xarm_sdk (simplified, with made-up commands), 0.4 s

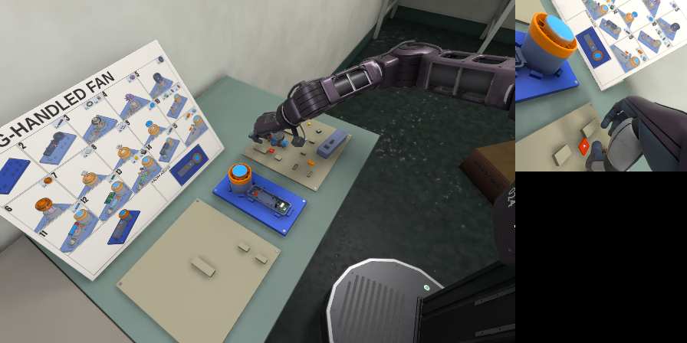R 580 -135 23, 3 -16 -99, 99 15 0, 12, tips 14 22 90, 14 57 92, 5 37 63, -8 34 55, -18 33 49. Base. Camera 383 332 561, 27 -55 -79, -91 -42 -2
arm.set_servo_cartesian([580.5, -135.0, 22.9, 179.9, 9.6, 98.6])
arm.set_gripper_position(129)
arm.move_thumb(14.4, 22.2, 90.2)
arm.move_index(14.5, 57.1, 91.6)
arm.move_middle(4.8, 36.9, 62.7)
arm.move_ring(-8.0, 33.6, 55.2)
arm.move_little(-18.0, 33.2, 49.5)
base.move(0.0, 0.0, 0.0)

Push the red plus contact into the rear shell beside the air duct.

arm.set_servo_cartesian([568.2, -136.6, 15.5, 180.1, -1.3, 85.1])
arm.set_gripper_position(130)
arm.move_thumb(14.4, 22.3, 90.7)
arm.move_index(14.4, 56.5, 91.5)
arm.move_middle(4.7, 36.9, 62.8)
arm.move_ring(-8.1, 33.7, 54.8)
arm.move_little(-17.8, 33.2, 49.5)
